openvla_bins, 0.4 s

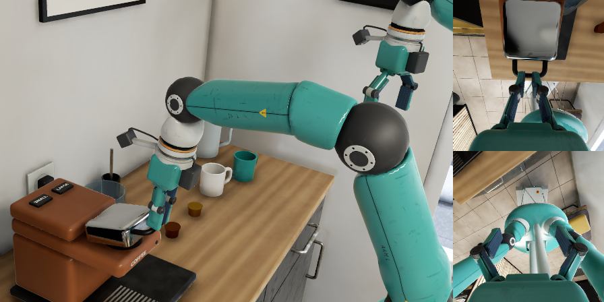R 297 -72 982, -11 90 43, 78 -19 60, 96. L -119 117 923, -26 84 48, 43 -34 84, 13. Camera 1659, 11 -90 -43

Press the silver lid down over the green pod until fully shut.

128 128 128 128 128 128 255 126 149 138 127 129 124 35
